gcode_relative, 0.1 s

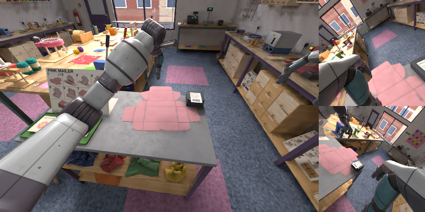R 533 -470 379, 4 1 -100, 98 19 4, 103, tips 22 -3 153, 30 119 155, 6 121 154. L 881 7 268, -5 1 -100, -100 0 5, 57, tips 22 -3 153, 22 -105 154, 9 -54 93. Base. Head 0 42. Camera 199 2 602, 74 0 -67, 0 -100 0

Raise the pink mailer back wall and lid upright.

T1 G91 G1 X14.7 Y14.7 Z-9.3 A0.0 B-0.5 C2.2 S96.0
T1 M100 (thumb) 0.0 1.6 0.0
T1 M100 (index) 0.0 -1.0 0.0
T1 M100 (middle) 0.0 -1.6 0.0
T2 G91 G1 X4.2 Y15.6 Z-17.2 A0.0 B0.8 C-0.3 S42.2
T2 M100 (thumb) 0.0 -2.8 -1.6
T2 M100 (index) 1.0 3.1 -5.6
